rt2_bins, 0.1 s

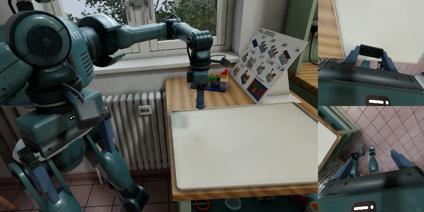R 376 -178 1075, 0 0 -100, 0 -100 0, 110. L 389 306 972, 0 0 -100, 41 -91 0, 63. Base. Camera 636 -314 1315, -50 73 -47, 84 53 -9

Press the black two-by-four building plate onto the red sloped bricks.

0 128 128 128 128 128 128 0 121 145 131 127 128 124 133 128 128 128
